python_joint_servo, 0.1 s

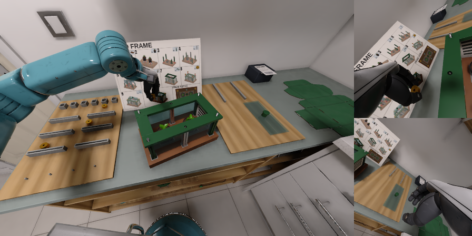R joints 88 82 -29 114 91 -100 24, 433 -410 1112, 0 0 -100, 100 9 0, 33, tips 15 23 125, 24 71 125, 6 71 125. L joints 97 42 -74 111 60 -82 56, 566 145 953, 0 -1 -100, -98 19 0, 17, tips 15 -30 124, 23 -61 125, 6 -63 125. Torso joints 205. Base. Head 6 49. Camera 190 8 1255, 66 7 -75, 10 -100 0
right.servo_j([1.531, 1.437, -0.505, 1.985, 1.592, -1.738, 0.419])
right.gripper.move(0.033)
right.move_thumb(0.015, 0.023, 0.125)
right.move_index(0.024, 0.071, 0.125)
right.move_middle(0.006, 0.071, 0.125)
left.servo_j([1.687, 0.735, -1.284, 1.941, 1.042, -1.435, 0.980])
left.gripper.move(0.017)
left.move_thumb(0.015, -0.030, 0.124)
left.move_index(0.023, -0.061, 0.125)
left.move_middle(0.006, -0.063, 0.125)
torso.move(0.205)
base.move(0.000, 0.000, 0.000)
head.move(0.100, 0.851)

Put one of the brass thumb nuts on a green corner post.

right.servo_j([1.531, 1.438, -0.503, 1.985, 1.594, -1.737, 0.420])
right.move_middle(0.007, 0.071, 0.125)
left.servo_j([1.747, 0.542, -1.311, 1.830, 1.008, -1.529, 1.115])
left.gripper.move(0.002)
left.move_thumb(0.016, -0.043, 0.121)
left.move_index(0.023, -0.056, 0.123)
left.move_middle(0.006, -0.057, 0.123)
head.move(0.102, 0.848)
